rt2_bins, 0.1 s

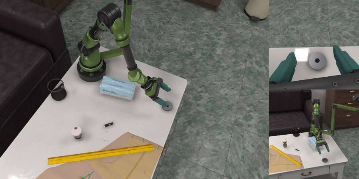R 355 305 98, 47 68 -57, 82 -57 0, 84. Camera 818 -145 1091, -47 26 -84, 37 93 8

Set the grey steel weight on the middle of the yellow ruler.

0 130 131 122 128 128 128 50
